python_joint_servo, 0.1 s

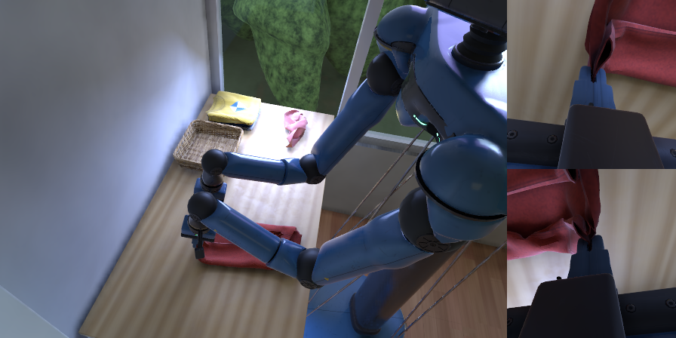R joints -17 19 95 1 -104 -72, 552 -64 103, 15 7 -99, 99 -1 15, 3. L joints -18 20 93 1 -103 -73, 559 57 102, 16 -7 -98, -99 1 -16, 4. Torso joints 679. Base. Camera 369 559 1036, 4 -66 -75, -100 -9 3
right.servo_j([-0.303, 0.328, 1.652, 0.017, -1.812, -1.261])
right.gripper.move(0.003)
left.servo_j([-0.313, 0.345, 1.621, 0.016, -1.789, -1.266])
left.gripper.move(0.004)
torso.move(0.679)
base.move(0.000, 0.000, 0.000)

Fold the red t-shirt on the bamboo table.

right.servo_j([-0.309, 0.314, 1.690, 0.011, -1.825, -1.257])
right.gripper.move(0.000)
left.servo_j([-0.316, 0.327, 1.664, 0.013, -1.803, -1.264])
left.gripper.move(0.001)
